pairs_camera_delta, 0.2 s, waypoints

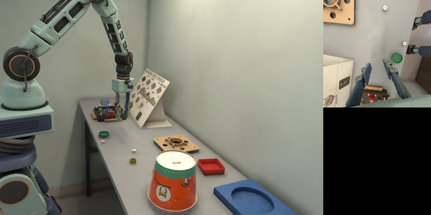R -199 31 1262, -7 95 31, -68 18 -71, 43. Base. Camera 543, 7 -95 -31

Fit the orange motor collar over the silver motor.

position x=+38 y=-5 z=-87 rotation rx=+0.9 ry=-9.6 rz=-2.8 grip=+6 | base forward=+0 left=-1 turn_left=+0.0
